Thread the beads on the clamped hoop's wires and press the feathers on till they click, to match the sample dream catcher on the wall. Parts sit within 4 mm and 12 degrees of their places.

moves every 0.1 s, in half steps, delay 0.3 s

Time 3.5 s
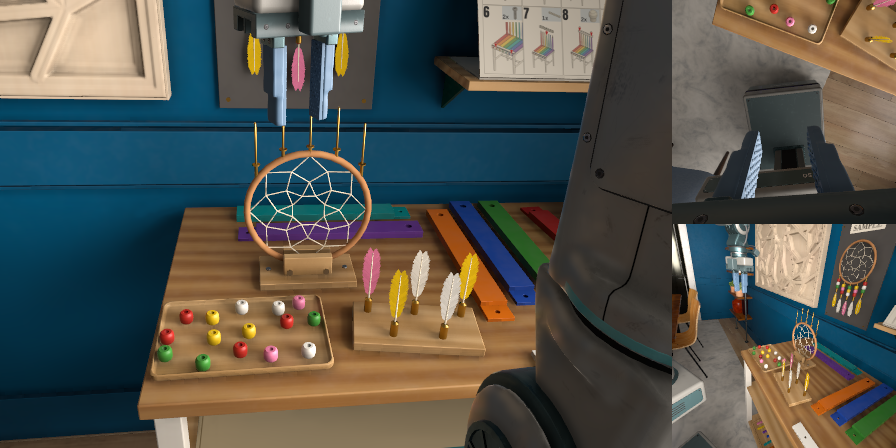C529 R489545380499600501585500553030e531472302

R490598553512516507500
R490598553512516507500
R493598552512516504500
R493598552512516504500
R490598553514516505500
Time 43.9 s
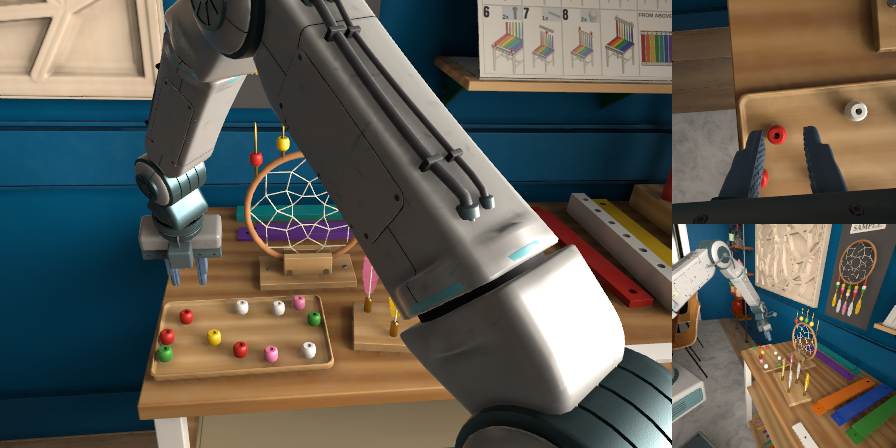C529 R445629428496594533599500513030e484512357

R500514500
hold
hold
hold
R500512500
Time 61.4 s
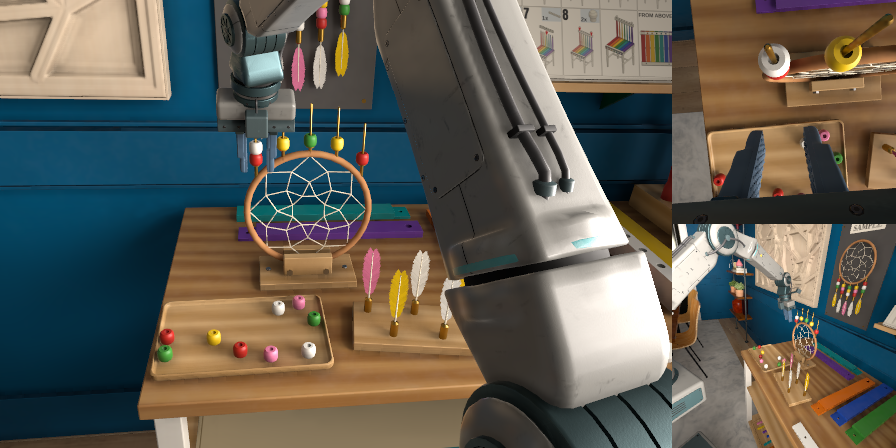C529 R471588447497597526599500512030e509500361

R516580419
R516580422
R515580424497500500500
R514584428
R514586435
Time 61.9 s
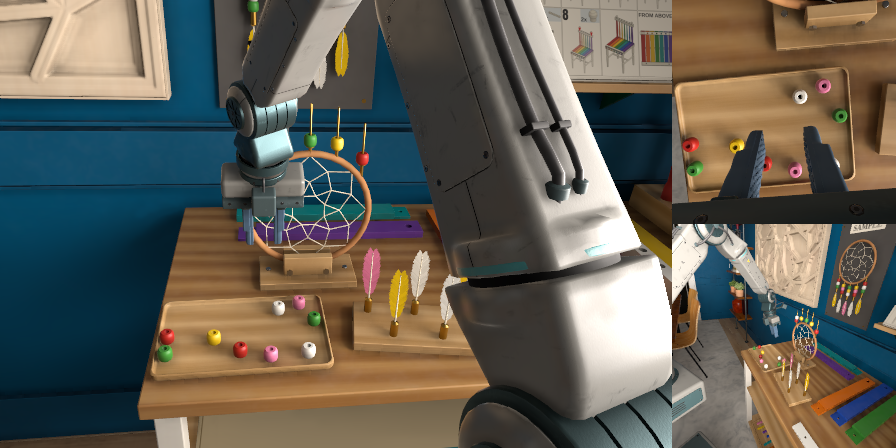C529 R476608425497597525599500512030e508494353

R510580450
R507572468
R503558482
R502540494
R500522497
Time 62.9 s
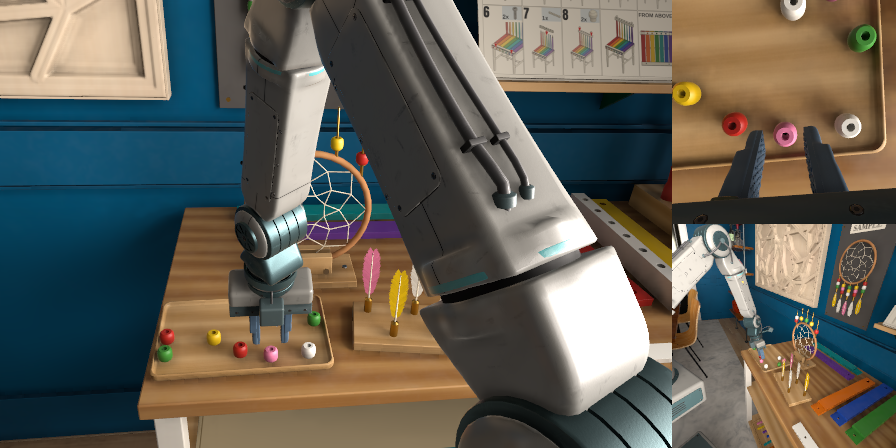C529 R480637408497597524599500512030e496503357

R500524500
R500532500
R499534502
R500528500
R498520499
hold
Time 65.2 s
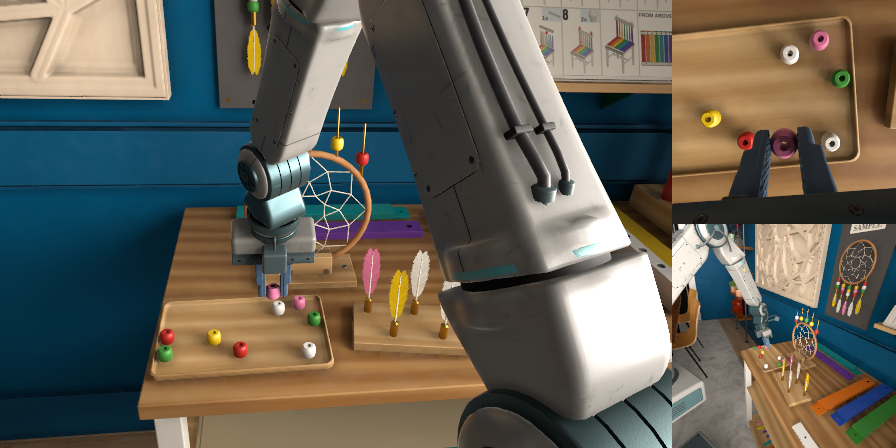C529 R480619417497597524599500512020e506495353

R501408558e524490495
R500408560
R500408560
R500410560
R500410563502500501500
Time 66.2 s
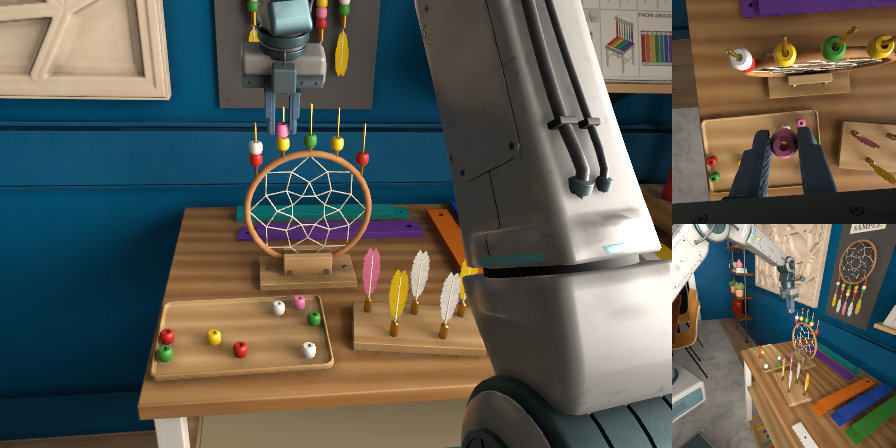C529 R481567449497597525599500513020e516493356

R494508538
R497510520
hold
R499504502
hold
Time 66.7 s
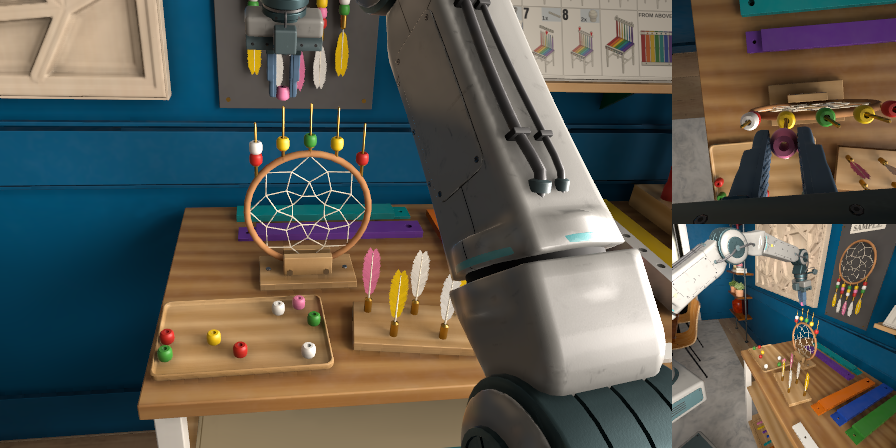C529 R480560465497597524599500513020e513507368

hold
hold
R501506498
R503512500
R503516500
R500520500
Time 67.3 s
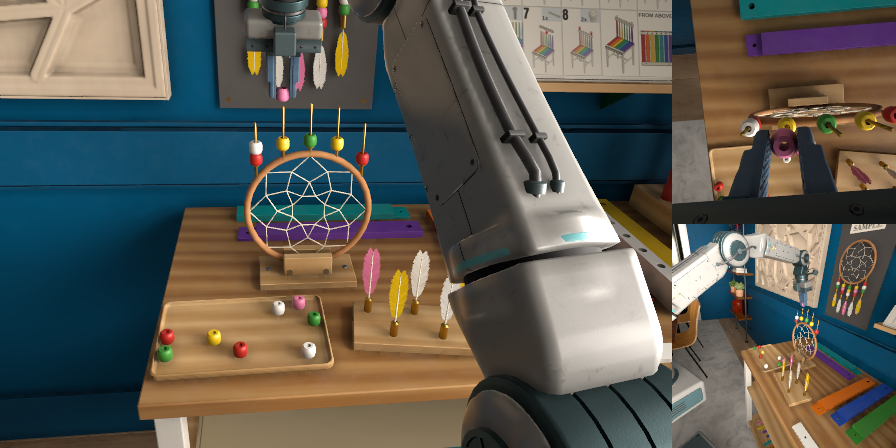C529 R480561466497597525599500513020e512508369

R498524499
R498526499
R500530497
R500534500
R500538500
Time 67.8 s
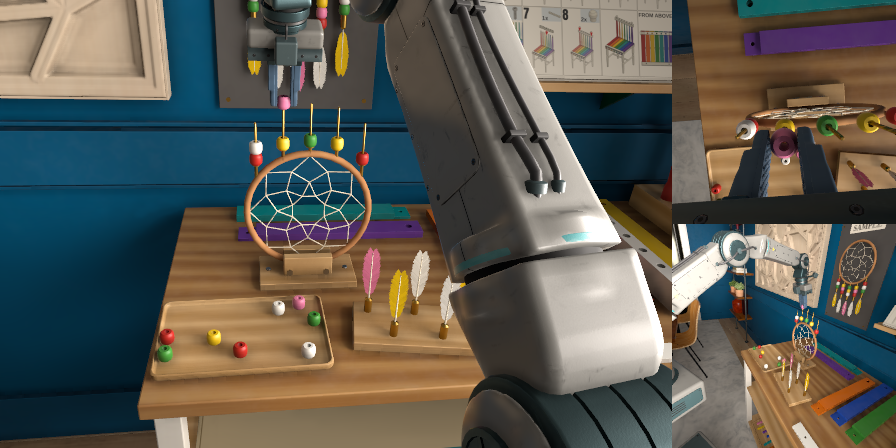C529 R480565466497597525599500513020e513508369

R498540499
R500532497
R498520499
R500510500
hold
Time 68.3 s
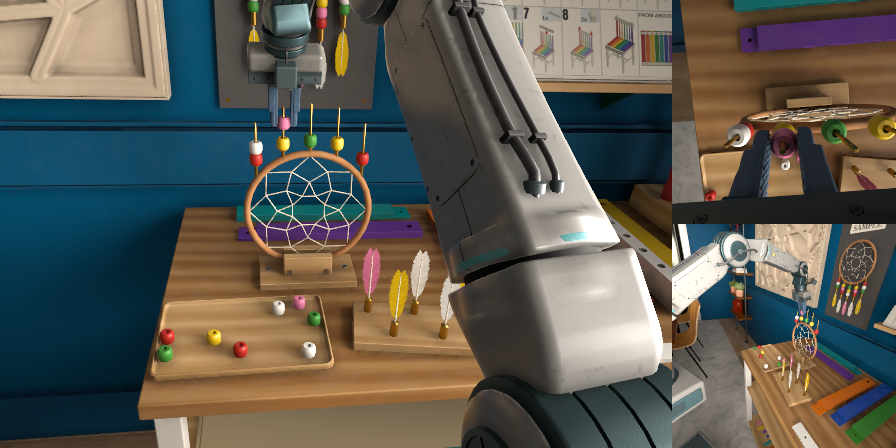C529 R480574466497597525599500513020e513508370

hold
R498502499
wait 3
R498502499
hold
hold
R498502499500500500510
hold
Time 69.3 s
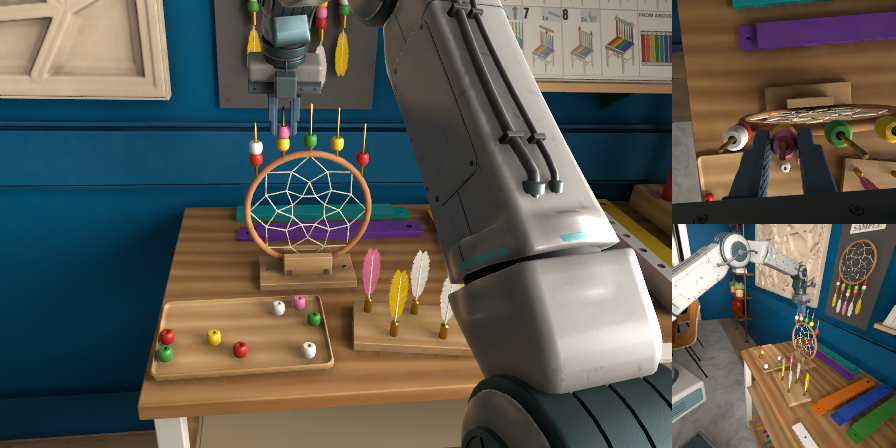C529 R480576466497597525599500512020e513508370

hold
hold
R502500491
R504498475
R502502454
R496514432
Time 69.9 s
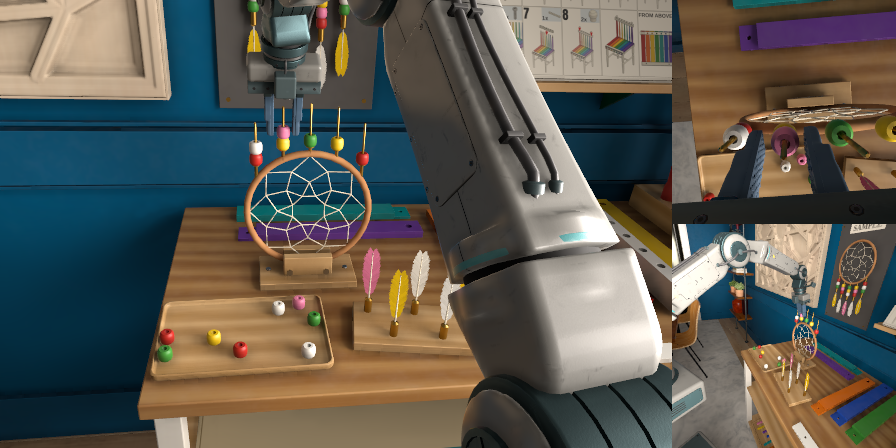C529 R480576466497597525599500512030e512508370

R486532422
R475554424
R466570432
R464578438
R462580441
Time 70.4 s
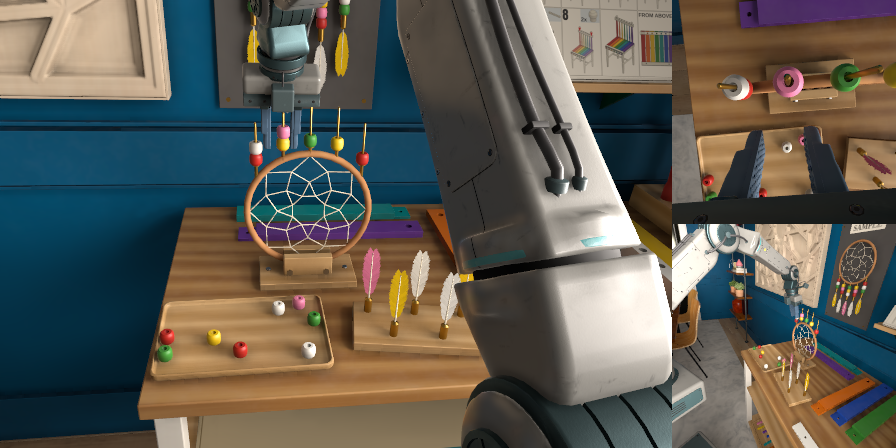C529 R479579452497597525599500512030e514498360

R462582441
R460582443498498499500
R462580441
R460582443
R462582444499500502500
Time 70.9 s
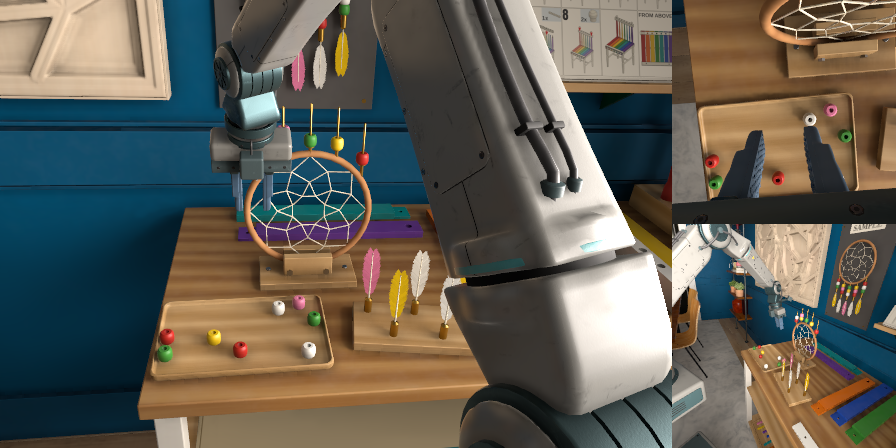C529 R470599435497597525599500512030e507496356

R467584450
R472582457
R480578467
R486566479
R494550491
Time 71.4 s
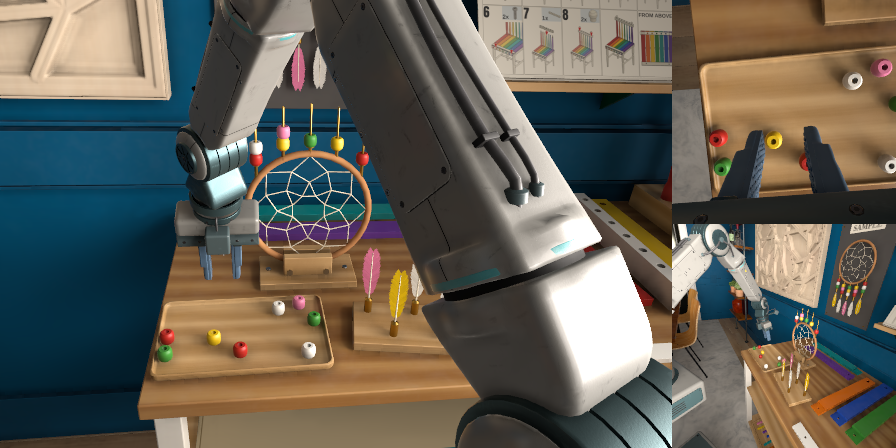C529 R460621421497597524599500513030e495502355

R498534496
R498520499
R500510500
hold
hold
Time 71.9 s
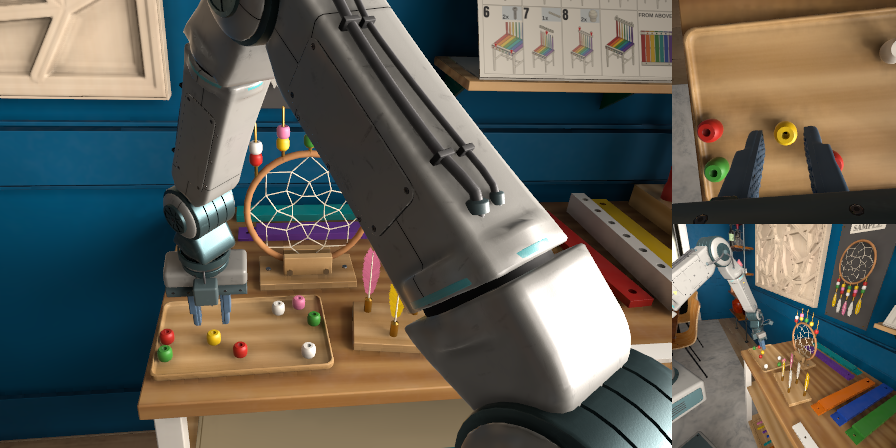C529 R456636416497597524599500513030e486510357

hold
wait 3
R500502503
hold
R500502500
hold
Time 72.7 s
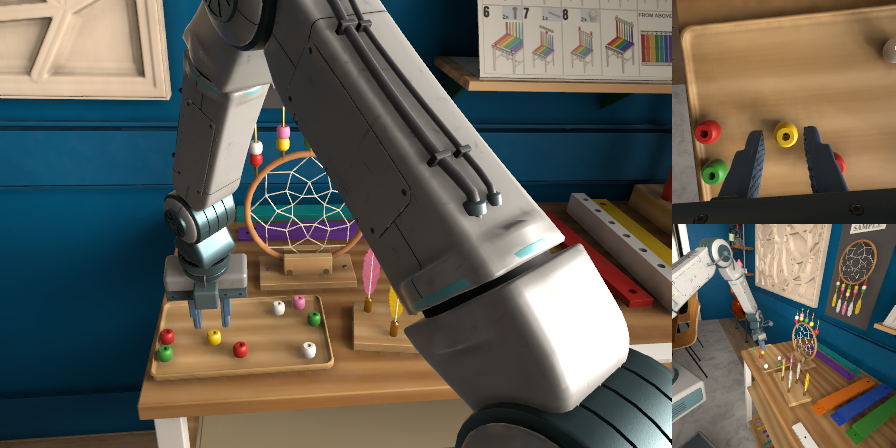C529 R456637416497597524599500513030e486511358

R498504499
R500514500
R500524500
R500530500
R500532500
R500526500
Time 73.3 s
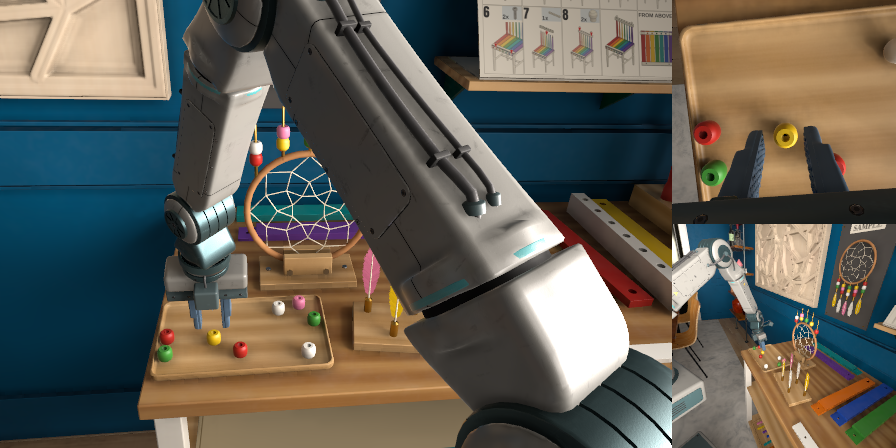C529 R456638416497597524599500513030e486512358

R500518500
hold
hold
R498502499
hold
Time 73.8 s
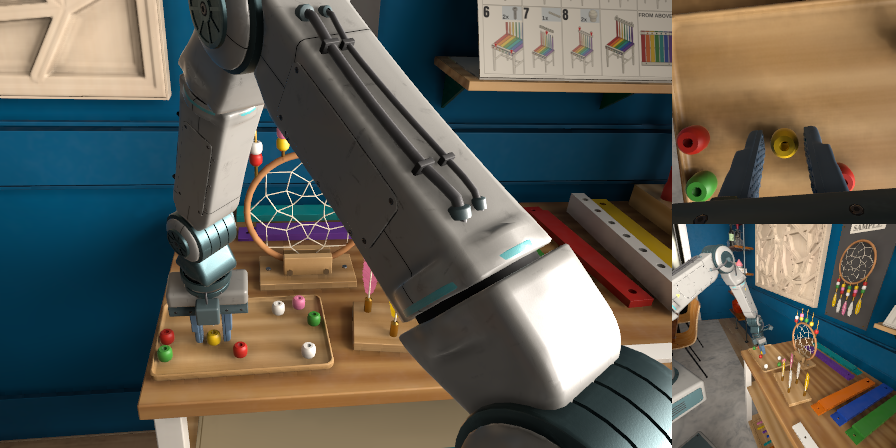C529 R457645416497597524599500513030e483516360

R500504500500500500479
hold
R500502500
hold
R500498500
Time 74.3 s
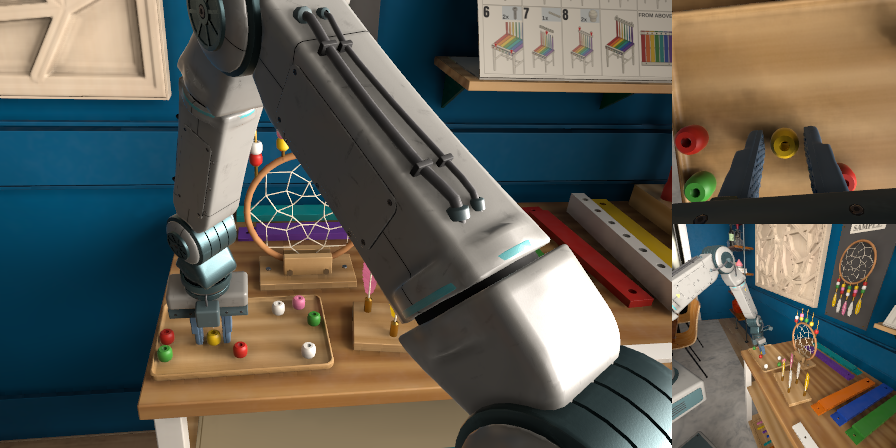C529 R457645416497597524599500513019e483516360

R500486500
R500468503e522472494
R506444509
R514426518
R525416526
R531412536
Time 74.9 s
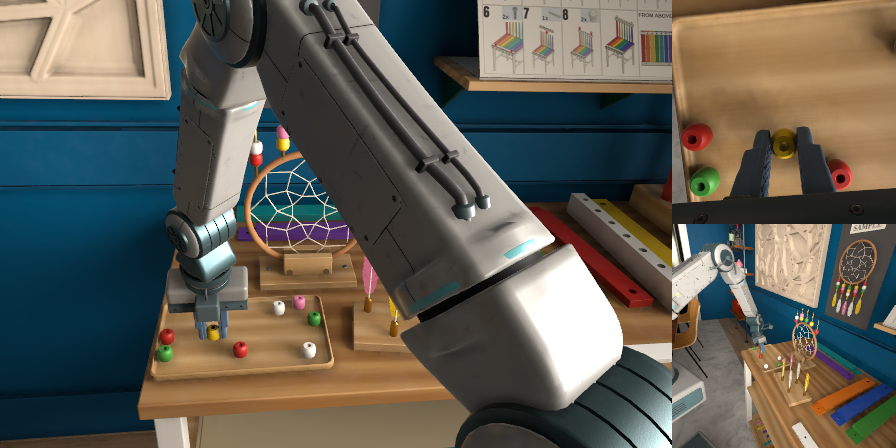C529 R457641416497597524599500513019e485514359

R534412541
R538414543
R539414544
R538414546
R538416546
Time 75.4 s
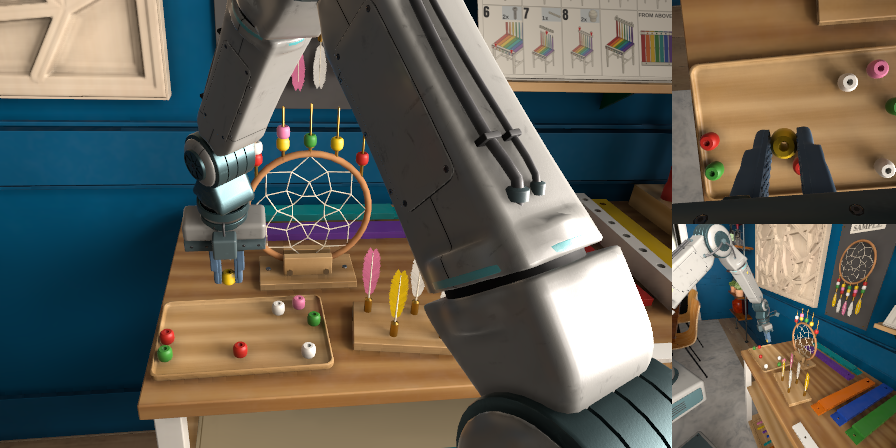C529 R463618424497597524599500513019e499501357

R538416546501500498500
R539416544
R539416544
R538416546
R537418548
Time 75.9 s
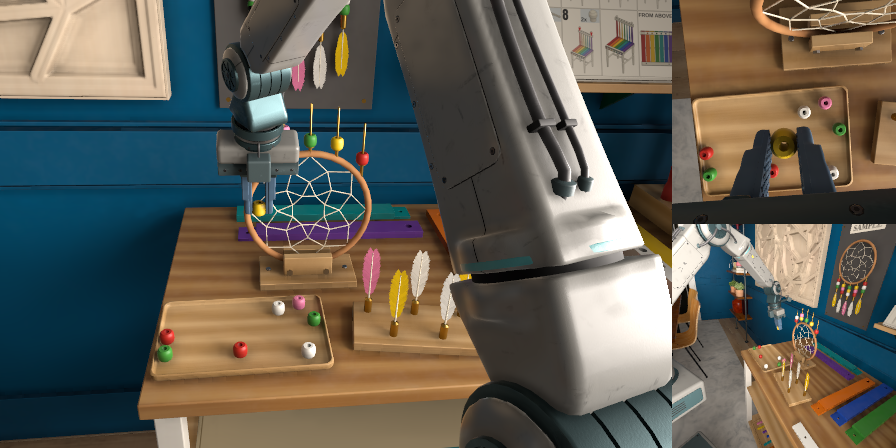C529 R474594436497597524599500513019e511494355

R538418549
R538422553
R533432560
R528446566501502498500
R518470563
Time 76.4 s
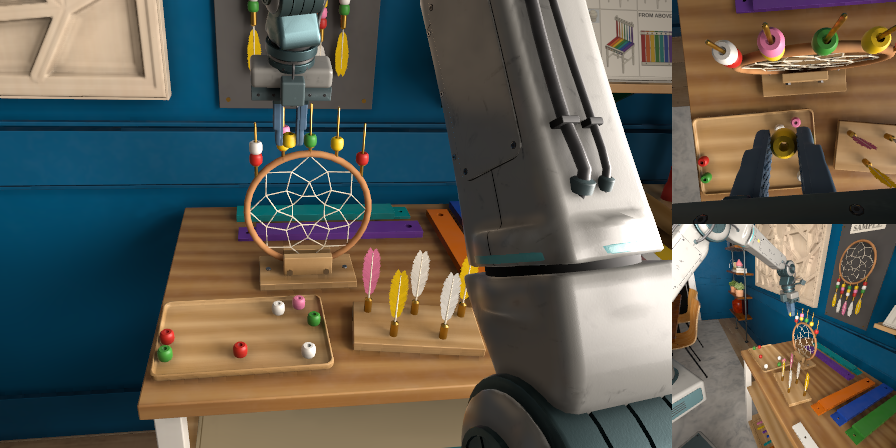C529 R485571448497597524599500513019e518492355

R508492556
R502506541
R498510526
R499506512
R498504503
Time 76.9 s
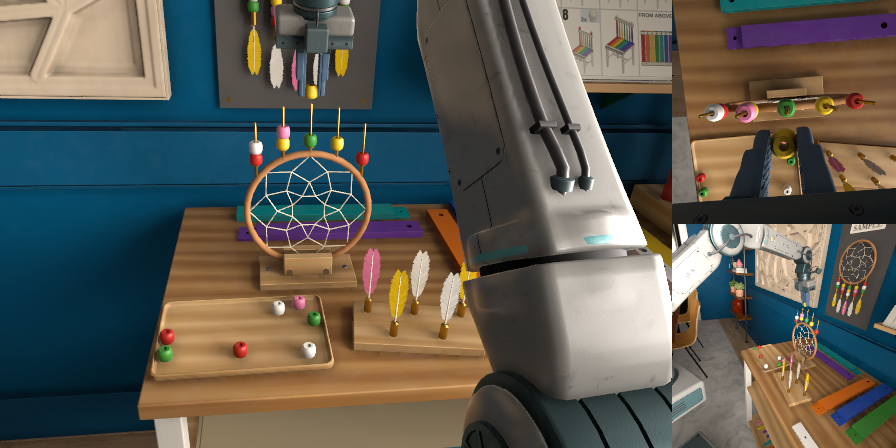C529 R491558464497597525599499513019e518502365

hold
hold
hold
hold
R500506500
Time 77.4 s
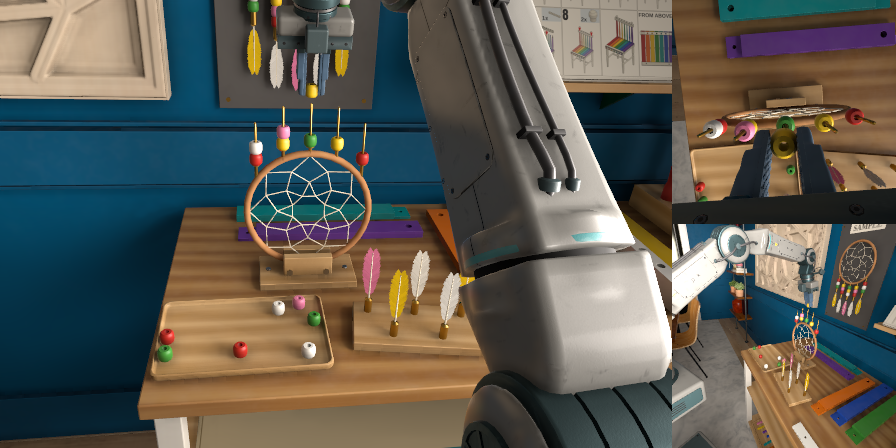C529 R491559467497597525599499513019e518505369

R501512498
R501518498
R500520500
R500524500
R500528500
R498530499
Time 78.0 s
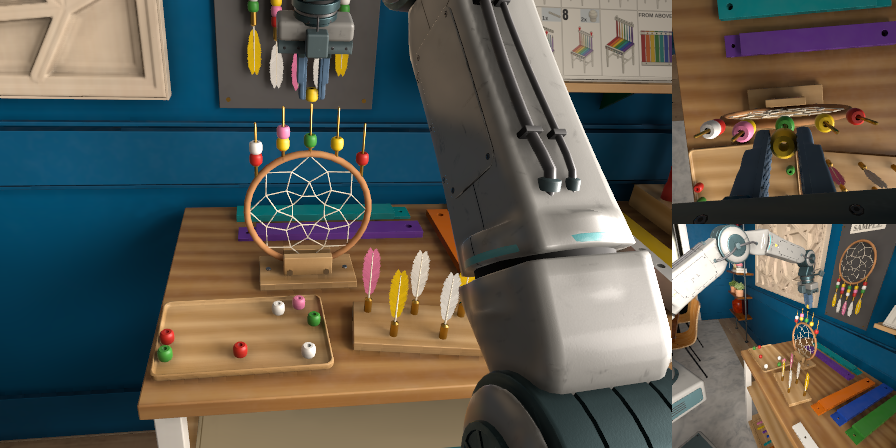C529 R491561467497597525599499513019e518505368

R498534499
R498538499
R500540497
R500532497
R498520499
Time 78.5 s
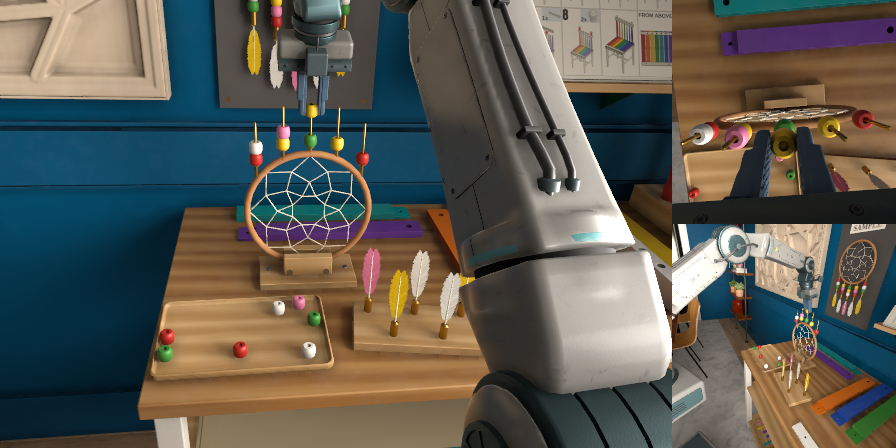C529 R491568467497597525599499513019e518505369

R498510499
hold
hold
hold
hold
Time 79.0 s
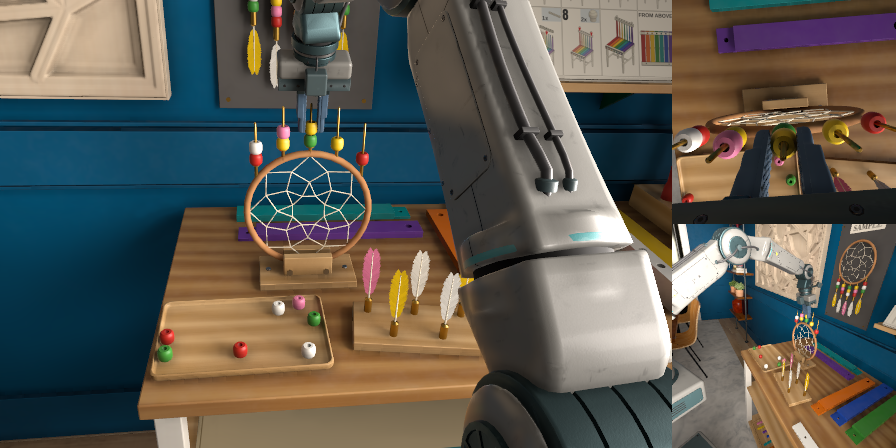C529 R491575467498597525599499513019e518506369

hold
R500502497
hold
hold
R500502497500500500511
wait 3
R500502493
R502498477
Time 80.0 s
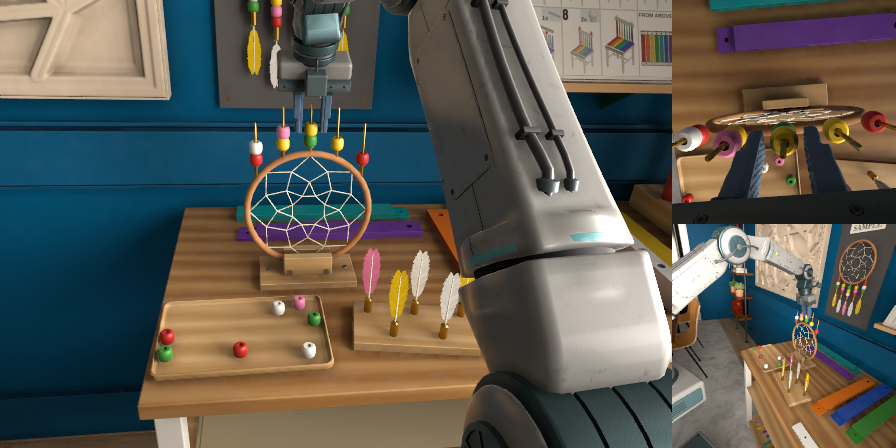C529 R492575467497597525599499513030e518506369

R504502458
R504514441
R501542438502506501500
R495570446502514501500
R492590457503520500500e487494488
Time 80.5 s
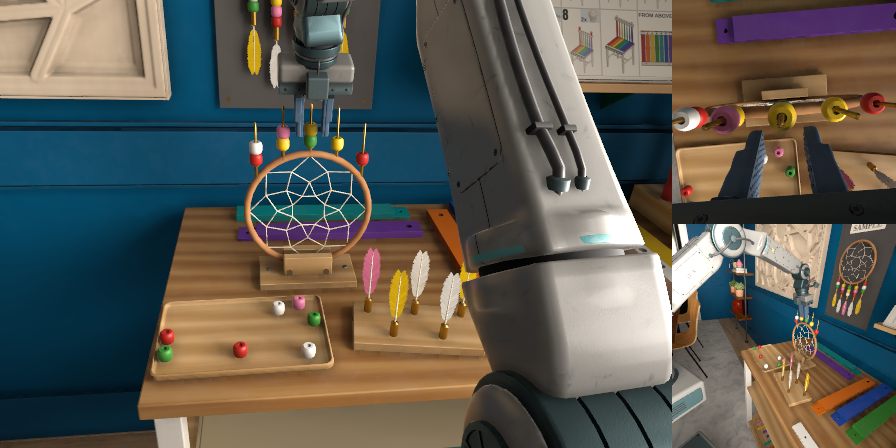C529 R492575461497597525599499512030e519501365

R492596467504522501500e477504498
R492598471504526501500e465512504
R490600473506526499500
R490602473506526499500
R492600474506526499500
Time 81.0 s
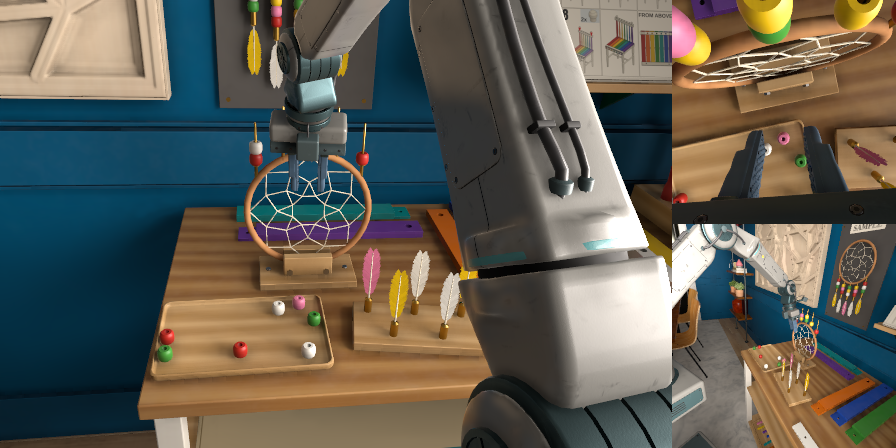C529 R491596448501596529600500497030e516497359

R494596478506524499500
R494592481504518498500
R495580486503512500500
R497568490
R501550496500502500500
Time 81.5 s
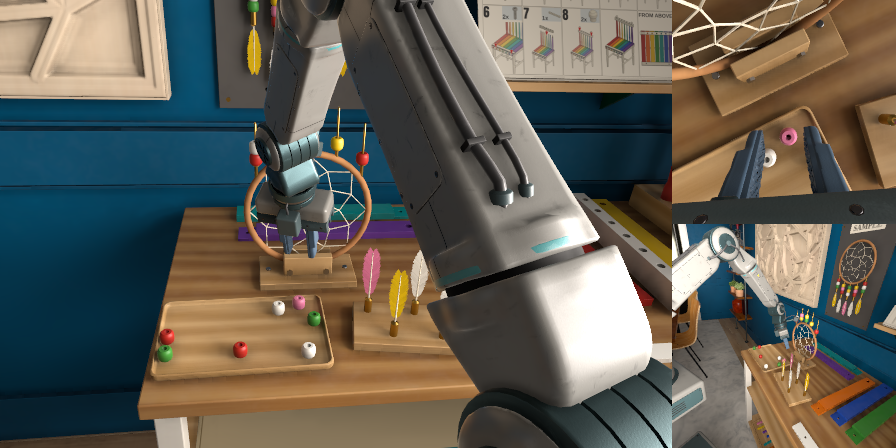C529 R489622442509594532596500473030e501505362

R498534499
R498520499
hold
hold
hold
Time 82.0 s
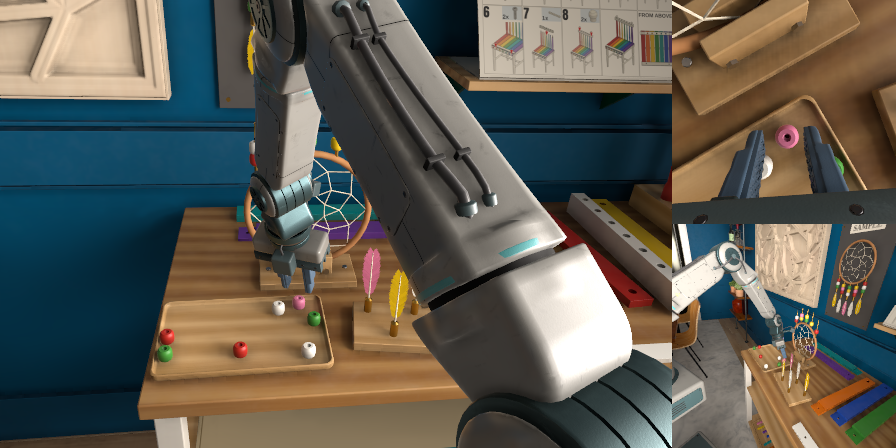C529 R488636440511594532595500469030e494514366

R499512502
R502524501
R502532501
R502534501
R500528500
R500518500
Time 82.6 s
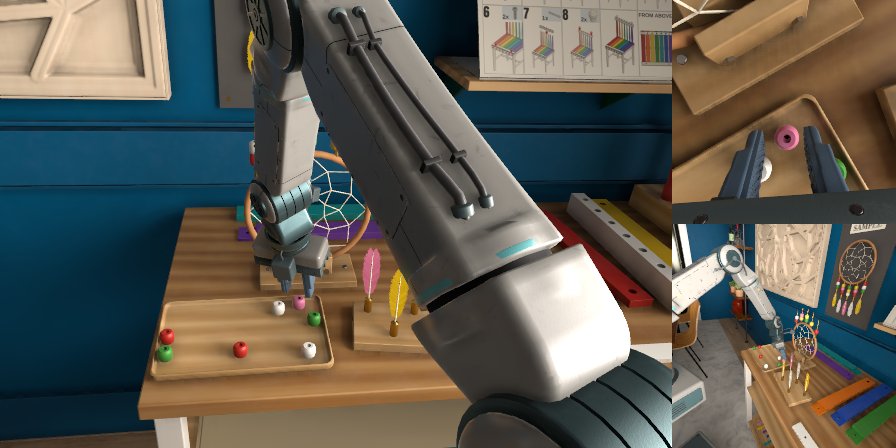C529 R489639440511594532595500469030e493517367

R500510500
hold
hold
hold
R500500500500500500480
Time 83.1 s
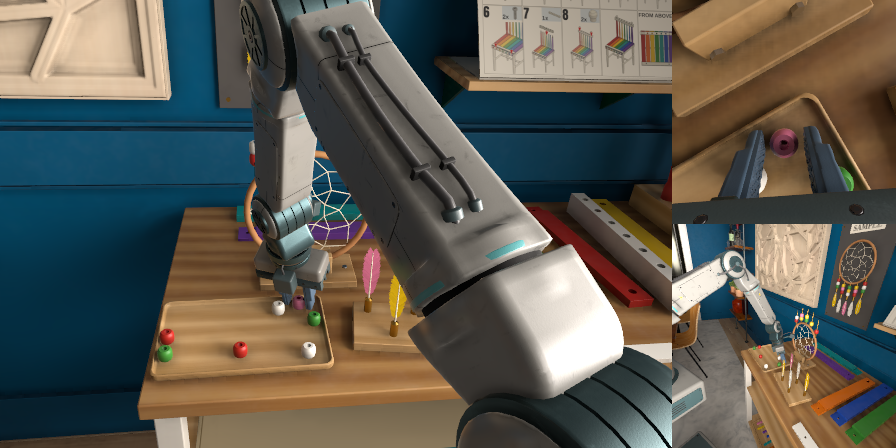C529 R489645440511594532595500469030e491521369

hold
hold
hold
R500494500
R500476500
R500450503
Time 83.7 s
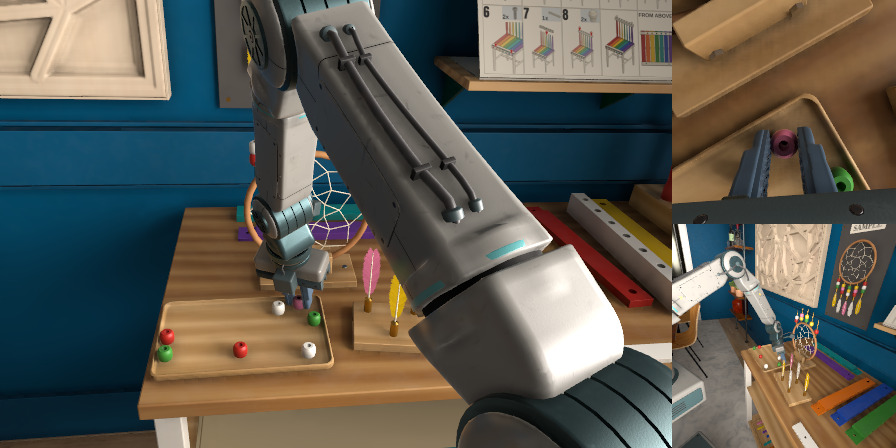C529 R489645441510594532595500469021e492521369

R504424508500498500500
R510406513500492500500
R515398516500486500500
R517396520500482500500
R518396523501480498500
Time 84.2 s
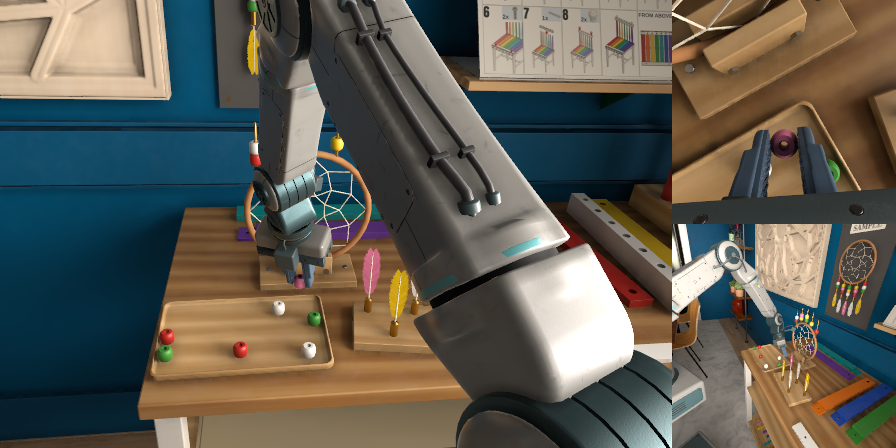C529 R490631442510594533596500471021e495513366

R519396524501480498500
R519396524500480500500
R521394526500480500500e565462476
R521396526500478500500e557468478
R521396526500478500500e546476479
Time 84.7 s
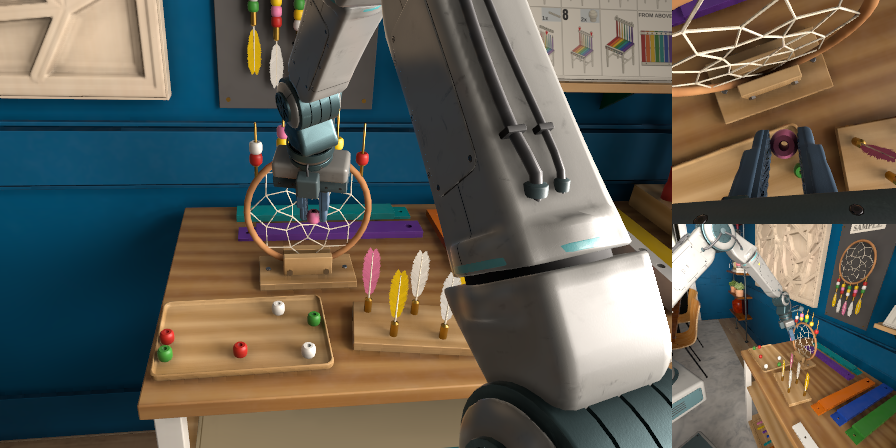C529 R495602447505594535599500488021e510498359

R518396526500480500500e538482483
R518400533500484500500
R516410542500488500500
R512432551501492498500
R505462556
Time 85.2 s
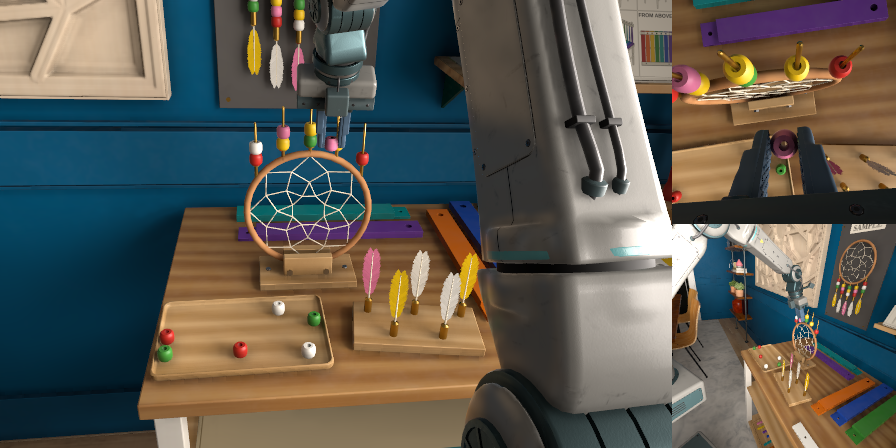C529 R501573454498594535600500507021e524491354

R502488551
R500504537
R497508520
hold
hold
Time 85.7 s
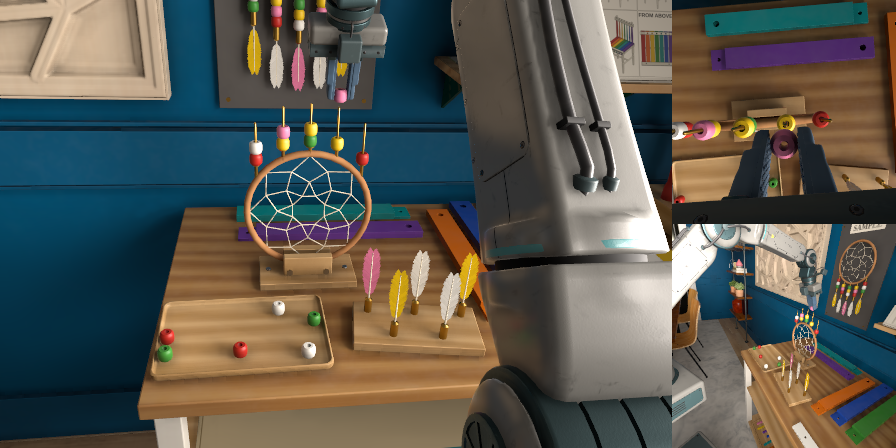C529 R503560467496594535599500512021e526496361

hold
R499506502
R500510503
R500516503
R500520500
R498524499
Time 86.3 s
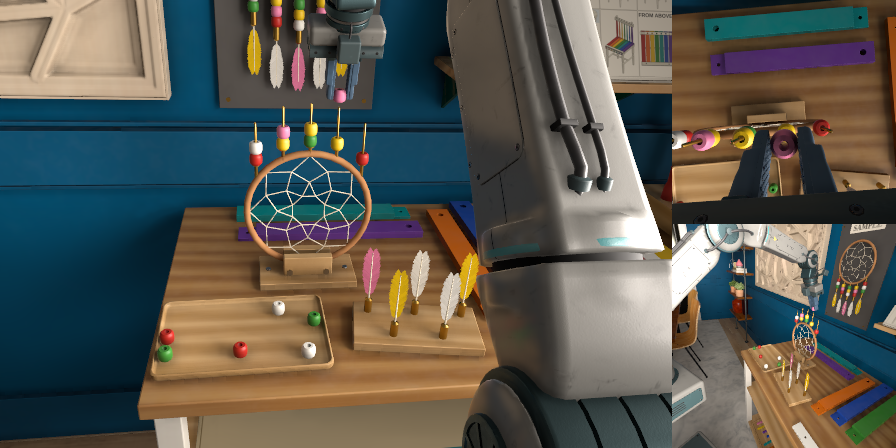C529 R503561469496594535599499512021e525498363

R498526499
R498530499
R498534499
R498538499
R498540499
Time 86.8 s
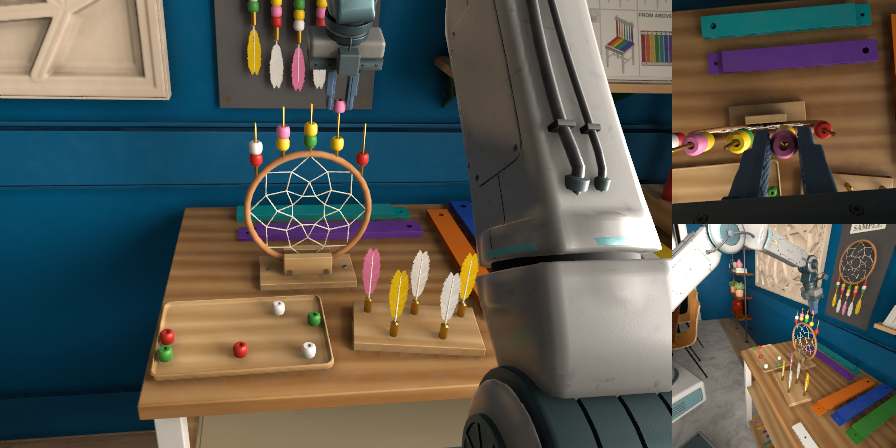C529 R503566469496594535599499512021e525499364

R500532500
R500520500
R498510499
hold
hold
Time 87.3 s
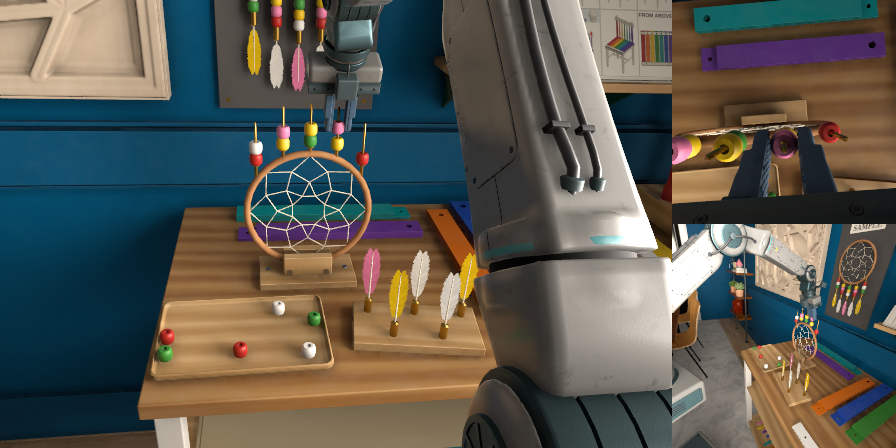C529 R503575469496594535599499512021e525501365

R500502500499500502510
hold
hold
R498502499
R498502496
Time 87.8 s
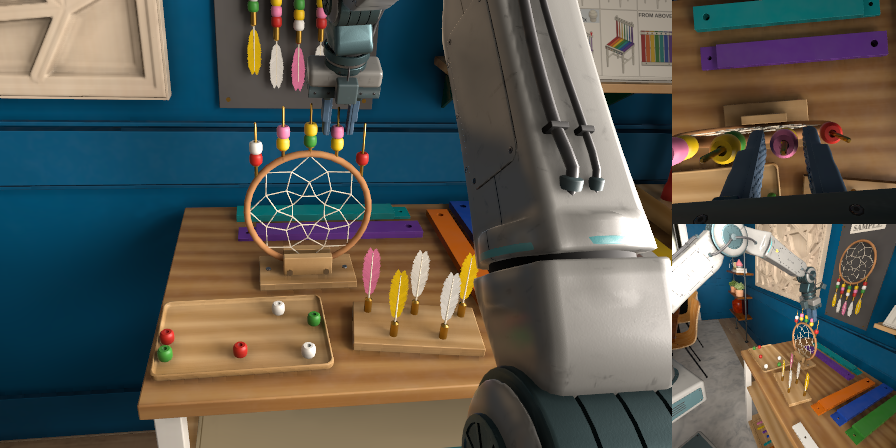C529 R503576469496594535599500512030e525501366

R500500483
R502500464
R498510443
R489528432
R475556436498500499500
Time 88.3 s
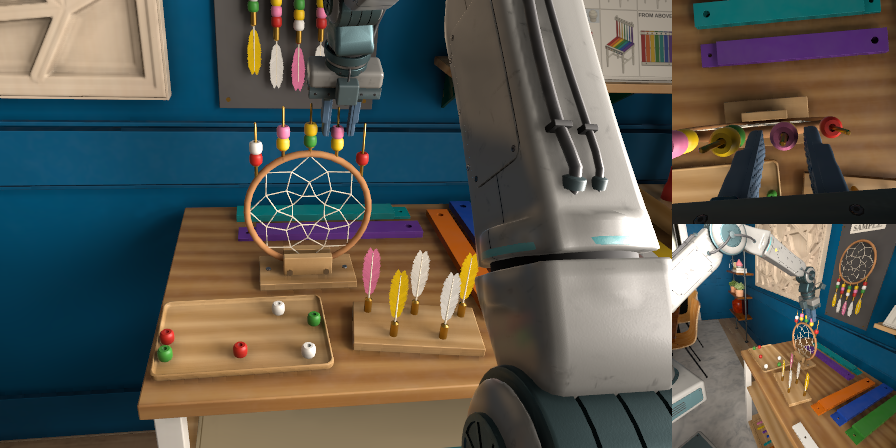C529 R503576467496594535599500512031e525500365

R465578446496500499500
R459592454493500500500
R456594459491500498500
R456594462493500500500
R456596462493500500500
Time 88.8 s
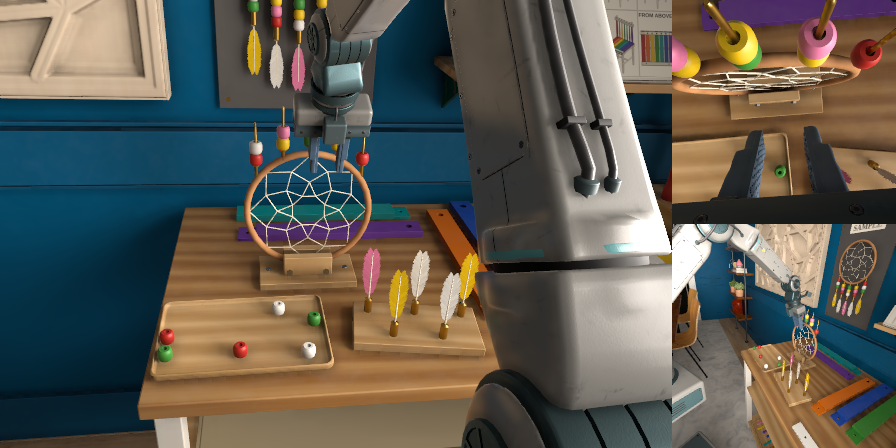C529 R497589451496594533599500512031e523493357

R458596463493500500500
R459596464494500498500
R466594469496500499500
R469590474496500499500
R480578483497500500500
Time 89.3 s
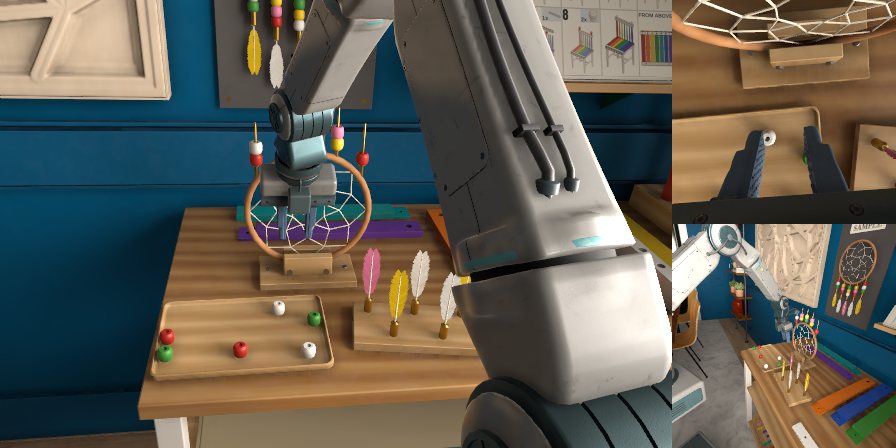C529 R486614441497596527599500512031e513501363

R487564490
R495544496
R498528499
R500514500
hold
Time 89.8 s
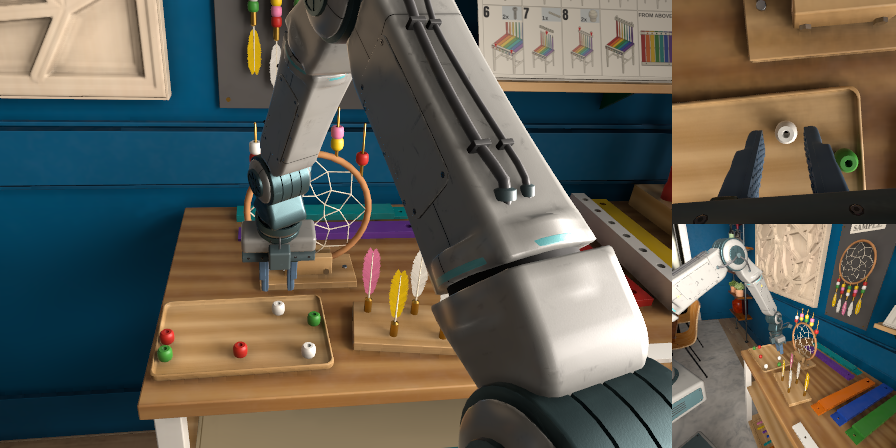C529 R480635436497597524599500512031e504511369

R500502500
hold
R500504500
R500512500
R500522500
R500530500
R500534500
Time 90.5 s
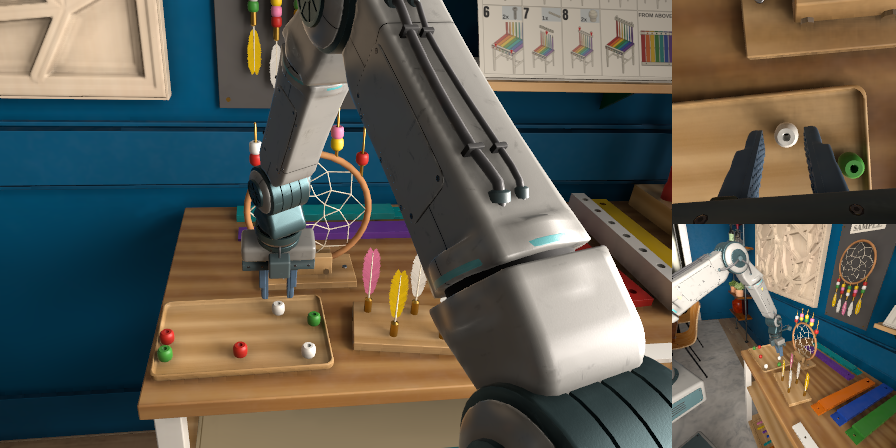C529 R480637436497597524599500512031e503514370

R500528500
R502518501
R500510500
hold
hold
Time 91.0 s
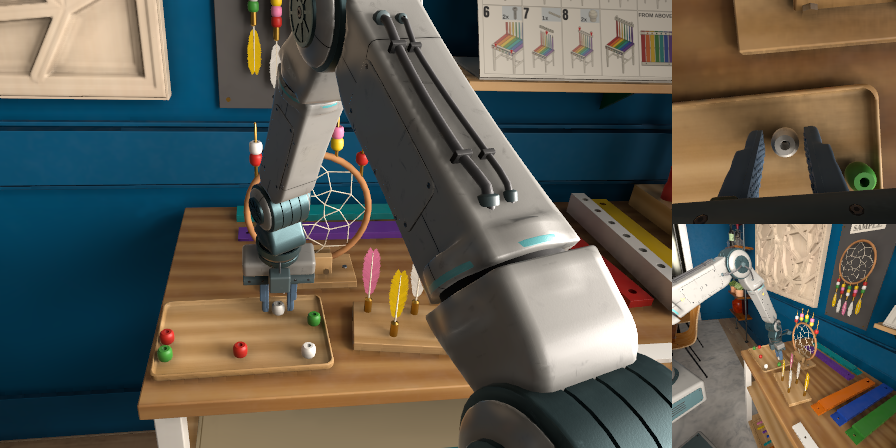C529 R480644436497597524599500512031e502518373

R500502500
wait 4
R500502503
hold
R500502500
hold
R498502499500500500479
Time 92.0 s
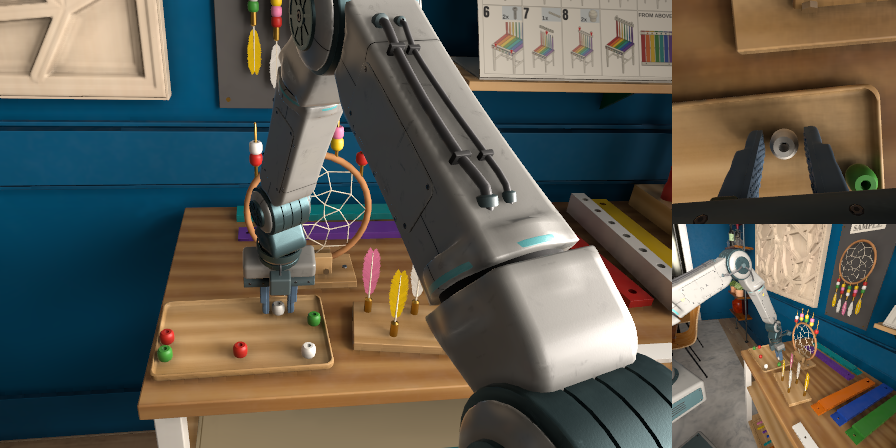C529 R480645436497597524599500512031e501519373

hold
hold
hold
R500494500
R500480500
R505458504e522466487
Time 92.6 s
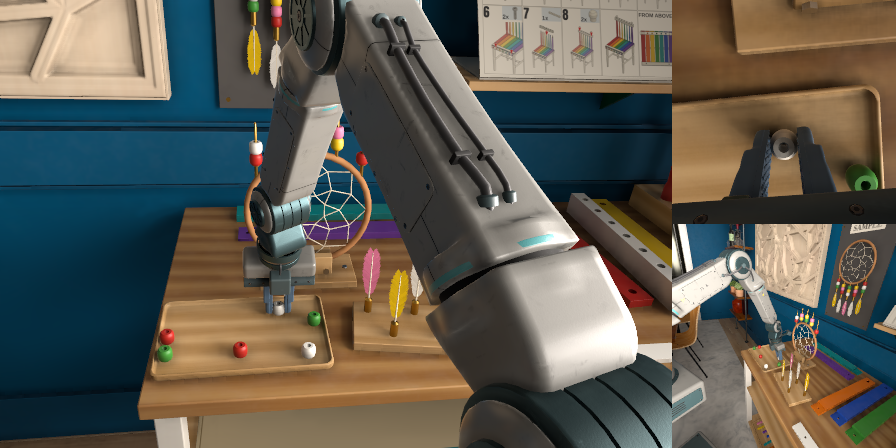C529 R480645436497597524599500512020e501519373

R511436508
R521420516
R530412520
R536410525
R540412527
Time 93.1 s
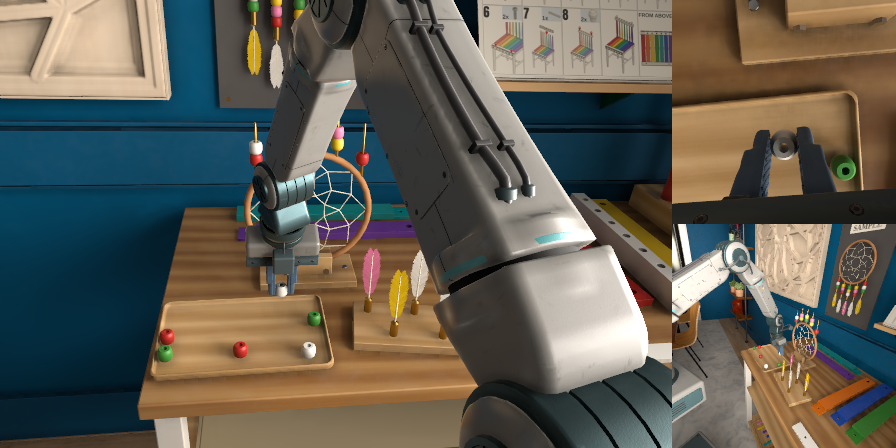C529 R482634438497597524599500512020e505513371

R541414528
R541414528
R543414530501500498500
R542414531
R542414531
